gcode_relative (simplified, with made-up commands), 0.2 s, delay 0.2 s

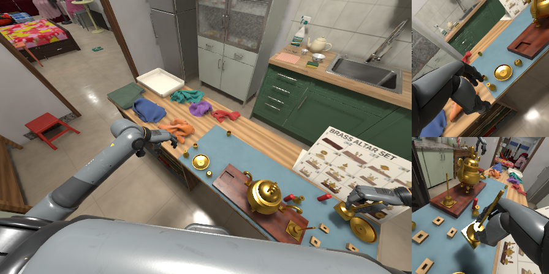R 300 -577 149, -29 20 -94, 50 87 3, 5, tips 15 31 123, 25 61 124, 6 45 63, -14 43 56. L 454 233 215, 0 1 -100, -70 71 1, 52, tips 17 -12 123, 27 -81 125, 6 -81 125, -13 -40 66. Base. Camera 124 7 772, 60 7 -80, 11 -99 0

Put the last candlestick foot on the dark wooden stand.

T1 G91 G1 X19.7 Y14.3 Z1.8 A-0.6 B-0.1 C7.9 S0.0
T2 G91 G1 X0.0 Y0.0 Z0.0 A0.0 B0.0 C0.0 S52.4
